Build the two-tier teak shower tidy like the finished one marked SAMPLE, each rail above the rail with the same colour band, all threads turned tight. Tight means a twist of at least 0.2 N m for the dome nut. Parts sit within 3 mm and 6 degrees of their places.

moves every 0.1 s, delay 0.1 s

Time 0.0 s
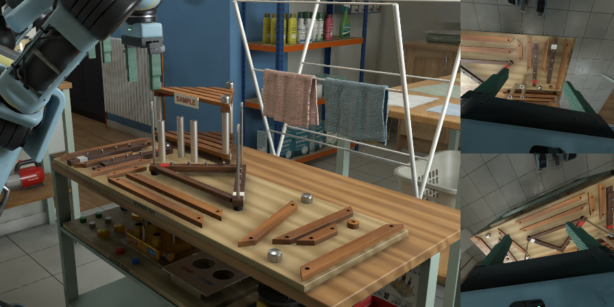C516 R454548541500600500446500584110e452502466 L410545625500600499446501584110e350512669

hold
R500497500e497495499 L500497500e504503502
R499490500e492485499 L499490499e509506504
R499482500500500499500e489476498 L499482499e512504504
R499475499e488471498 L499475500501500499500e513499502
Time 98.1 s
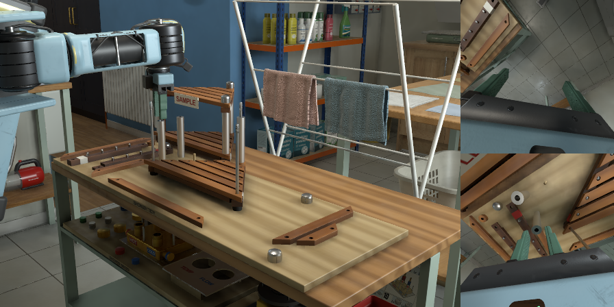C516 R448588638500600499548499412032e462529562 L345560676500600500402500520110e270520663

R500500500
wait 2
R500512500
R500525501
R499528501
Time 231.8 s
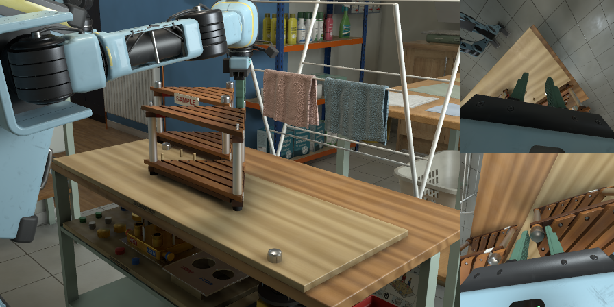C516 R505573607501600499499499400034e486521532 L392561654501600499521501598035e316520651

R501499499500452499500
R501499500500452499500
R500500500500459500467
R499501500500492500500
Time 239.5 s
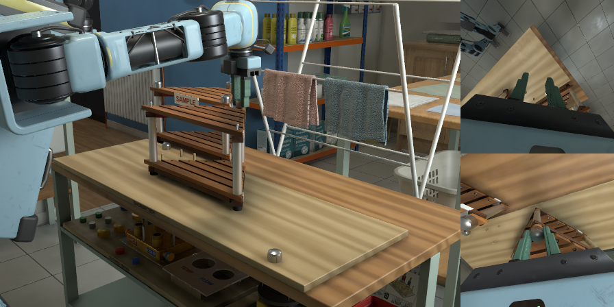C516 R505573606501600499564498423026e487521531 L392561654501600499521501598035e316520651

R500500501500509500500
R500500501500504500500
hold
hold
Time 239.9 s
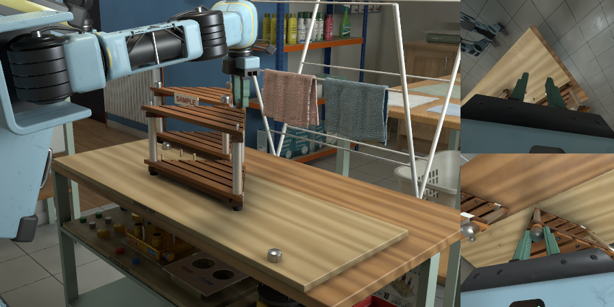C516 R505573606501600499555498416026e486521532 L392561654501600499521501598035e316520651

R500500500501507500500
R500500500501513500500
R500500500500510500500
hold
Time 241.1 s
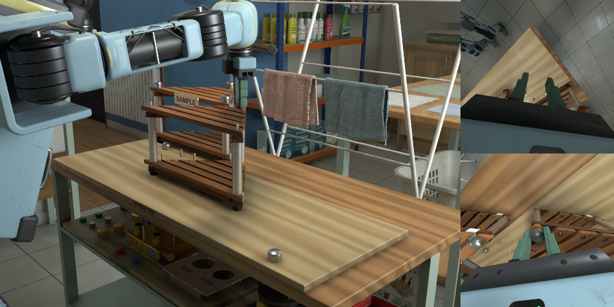C516 R505573606502600499533499406026e487521531 L392561654501600499521501598035e316520651

R500500500500510501500
R500500500500504500500
hold
hold
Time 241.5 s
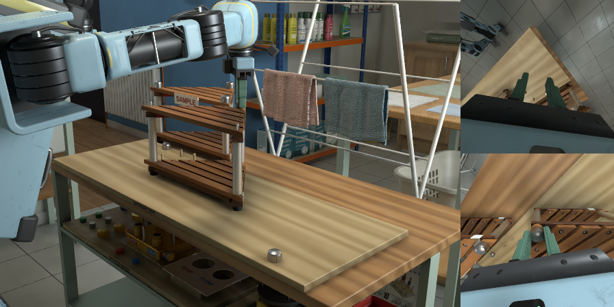C516 R505573606501600499521499402027e487521531 L392561654501600499521501598035e316520651

R500500500500507500500
R500500500500513500500
R500500500500509500500
R500500500500503500500
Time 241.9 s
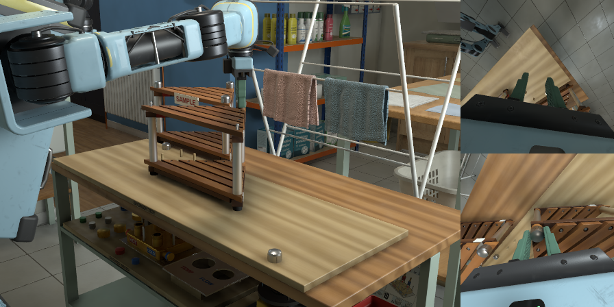C516 R505573606501600499512499401027e487521531 L392561654501600499521501598035e316520651

hold
hold
R500500500500501500510
hold
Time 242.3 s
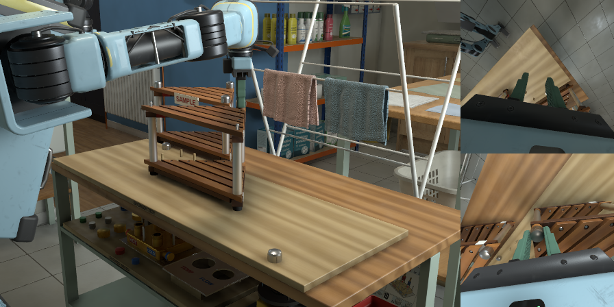C516 R505573606501600499509499400027e486521531 L392561654501600499521501598035e316520651

hold
hold
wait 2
R500487500
R500475500
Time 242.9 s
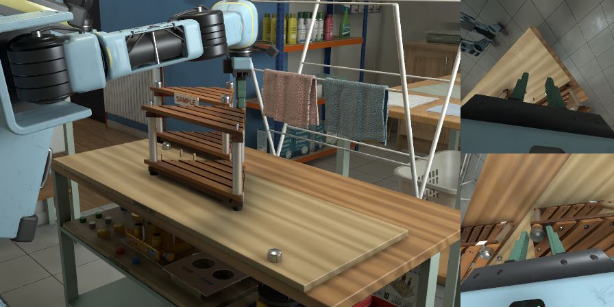C516 R505573606501600499509499400037e486521531 L392561654501600499521501598035e316520651

R500472500
R500478500
R500486500
hold
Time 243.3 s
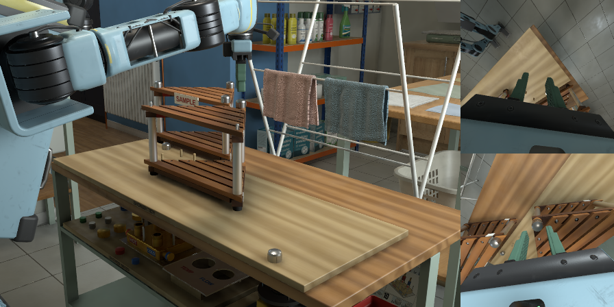C516 R505562606501600499509499400037e485516532 L392560654501600499521501598035e316520651

R500500500
hold
B500500499
B500500489
B500500472
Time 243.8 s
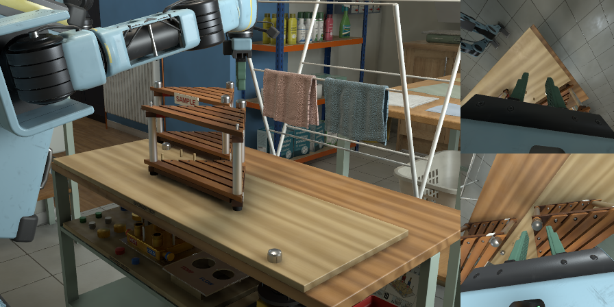C516 R505561606501600499508499400037e484515532 L393561654501600499521501598035e316520651

B500500458
B500500455
B500500464
B500500482
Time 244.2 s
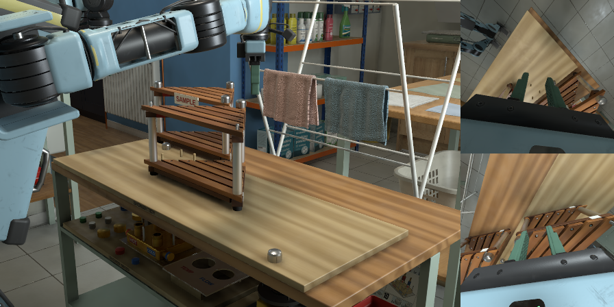C516 R515562590501600499496499400037e485515520 L409561650501600499533501594035e331520657

hold
hold
hold
hold
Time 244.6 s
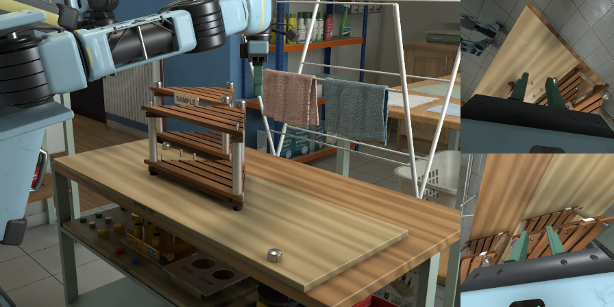C516 R516561587501600499495499400037e485515517 L411561650501600499534501594035e335520658

hold
hold
hold
R500500488500493500500
R501501473500485500500
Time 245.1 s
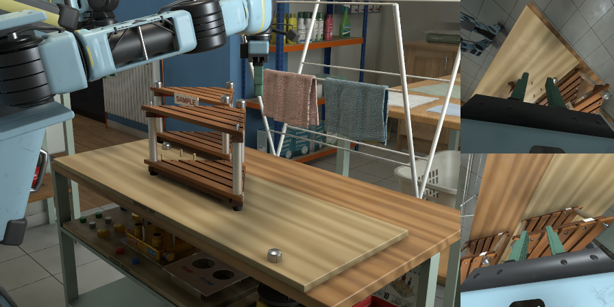C516 R516561587501600499495499400037e485515517 L411561650501600499535501594035e335520658

R503504458500478500500
R503508448500472501500
R502513443500470501500
R502518441500469501500
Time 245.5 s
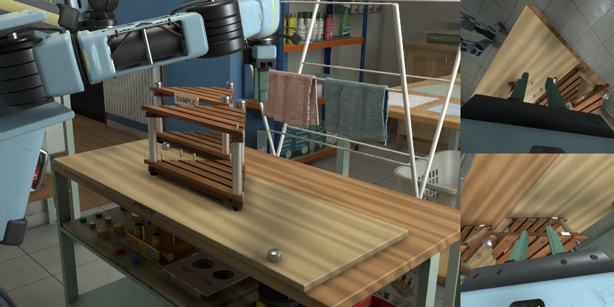C516 R517563571501600499526499403037e496516497 L411561650501600499535501594035e335520658

R502524441499470501500
R502528442499471501500
R502530443500472500500
R502531443500473500500
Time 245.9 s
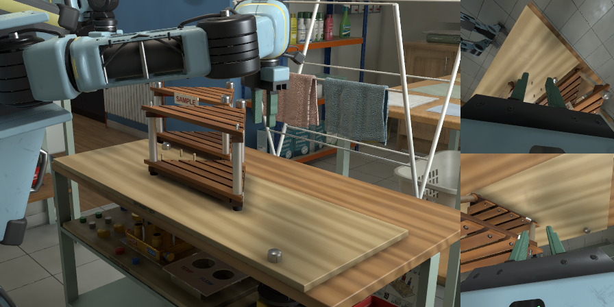C516 R518573545501600499566499425037e500521470 L411561650501600499535501594035e335520658

R502531443499473501500
R502530444499473501500e488510450
R503530444500473500500
R503530445500472500500
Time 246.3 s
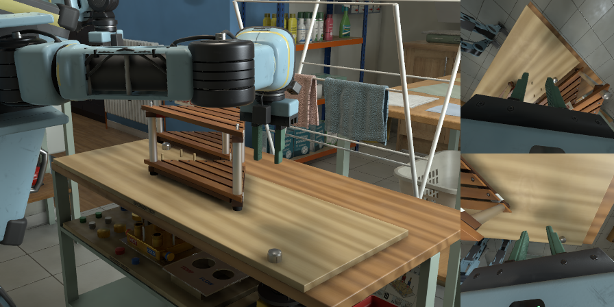C516 R520587520500600499591499458037e497528446 L411560650501600499535501594035e335520658

R502532445499471501500
R502531447500471500500
R501528454500474500500
R501523461500478500500
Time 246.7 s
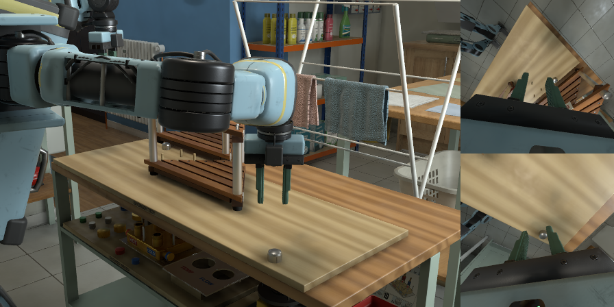C516 R521600497500600499600500500037e489532427 L411561650501600499534501594035e335519658

R501519476500485500500
R501516489500493500500
R501509496
R500503499
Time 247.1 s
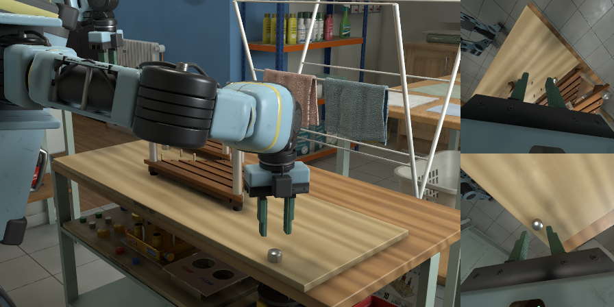C516 R521609485500600499597500523037e484534420 L411560650501600499534501594035e335519658

hold
hold
R500500500
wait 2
R500513500
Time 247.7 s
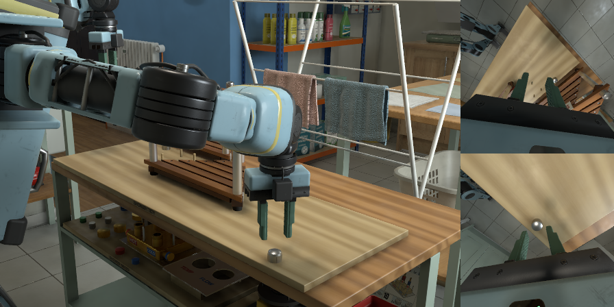C516 R521610485500600499597500523037e484535420 L411561650501600499535501594035e335519658

R499526499499499500500
R499528499
R500521500
R500512500e503500504
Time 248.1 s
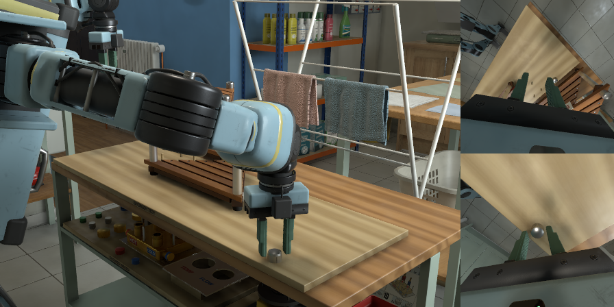C516 R521620485500600498597501524037e485537422 L411561650501600499535501594035e335519658

hold
hold
R500500500501500500464
hold
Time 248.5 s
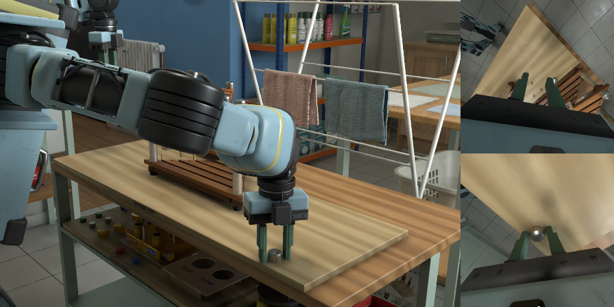C516 R521621485500600499597501524036e485537423 L411561650501600499535501594035e335520658

hold
hold
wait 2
R500489502500497500500
R499479506500493500500
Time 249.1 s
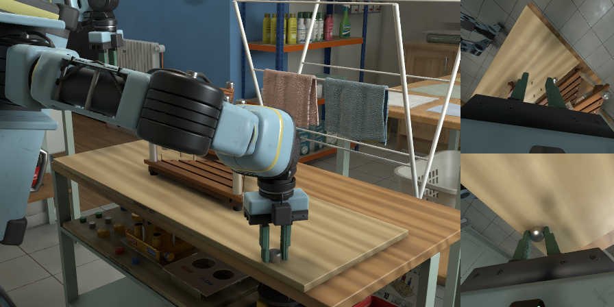C516 R521621485500600499597501524027e485537422 L411561650501600499535501594035e335520658

R497479515500483500500
R494485522499473500500
R493483528499466500500
R493478532500462500500
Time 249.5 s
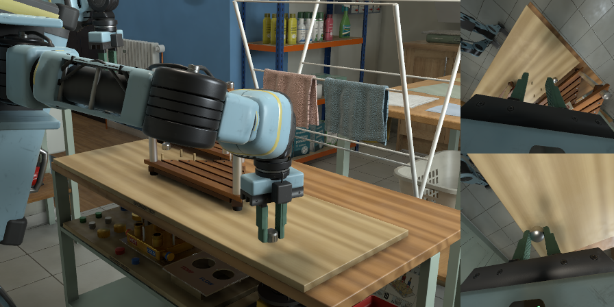C516 R519613492500600498585501553027e487535424 L411561650501600499534501594035e335520658

R492471534500461500500e512490519
R491464536500461500500e513487523
R491459537500461501500e513486525
R491457537499460501500e512485526
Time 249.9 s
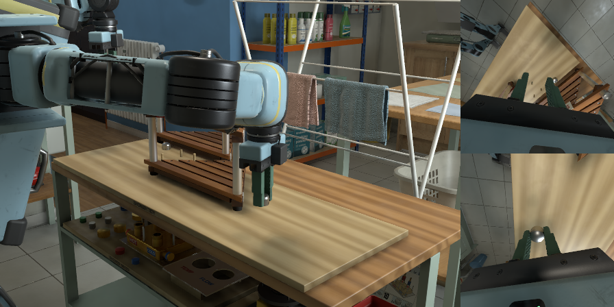C516 R515599507501600499540501592027e492532433 L411560650501600499534501594035e335520658

R491456536499461500500e511484528
R491455537500461500500e510482530
R491456537500460500500e509482533
R492456537500460500500e507481533
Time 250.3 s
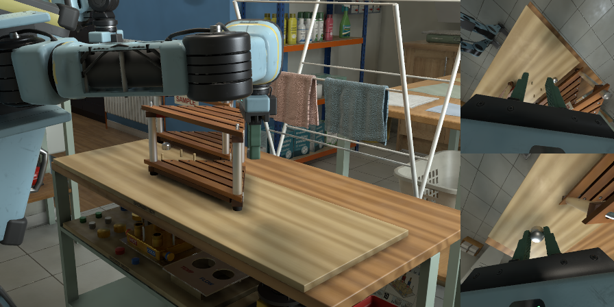C516 R511579523501600498481502598027e497525445 L411561650501600499535501594035e335520658

R492462536500461500500
R491470536500461501500
R492480534500460500500
R493490532500461500500
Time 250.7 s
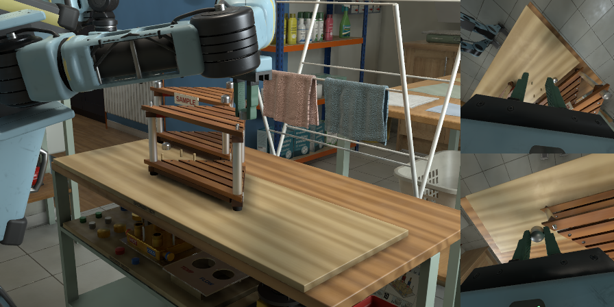C516 R508564539501600499428502570027e499518460 L411561650501600499534501594035e335520658

R494497527500467500500
R495501521500473500500
R497508513500483500500e500501511
R499514505500493500500
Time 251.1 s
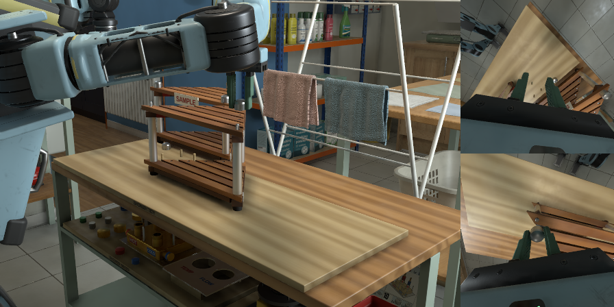C516 R505563550501600499405502530027e500517472 L411561650501600499535501594035e335520658

R500511501
R500505500
hold
hold
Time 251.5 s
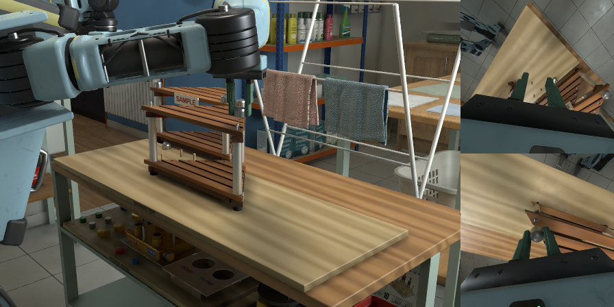C516 R505567550501600499404502527027e500518473 L411560650501600499535501594035e335520658

hold
R497502492501499500500
R495505486
R497507489501500500500
R499508497
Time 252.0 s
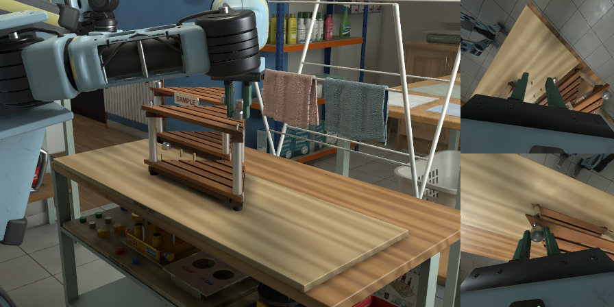C516 R504568547501600500404501526027e500519470 L411561650501600499535501594035e335520658

R500507500
R500506501
R500506500
R500507500
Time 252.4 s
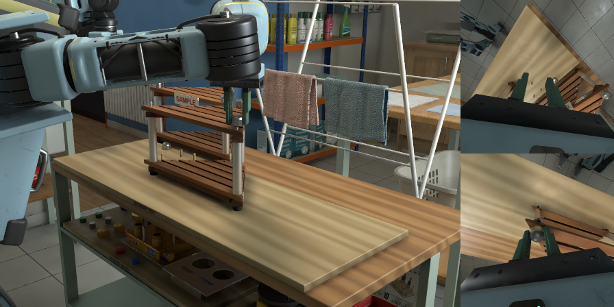C516 R504571547501600500404501526027e500521469 L411561650501600499534501594035e335520658

hold
hold
R500503500
hold
L502502501500499500503
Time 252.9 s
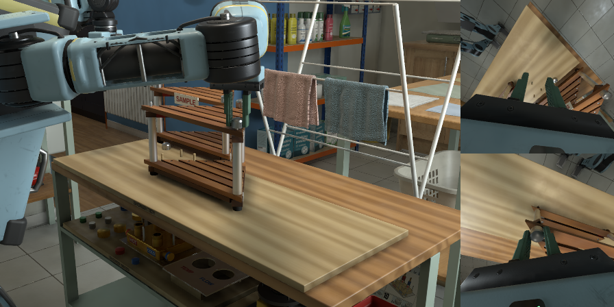C516 R504572547501600500404501526027e500521469 L411561650501600499535501594035e335520658

L509510504499493498500
L517520508499486495500
L527532513499479492500
L536542518499472489500
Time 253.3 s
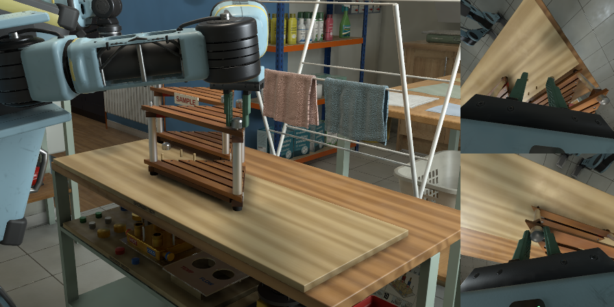C516 R504572547501600500404501526027e500522469 L416567652506600498520501598038e336521659

L541548521500468487500
L542549523502467487500e519511502
L541549523504467487500
L540547523505467487500
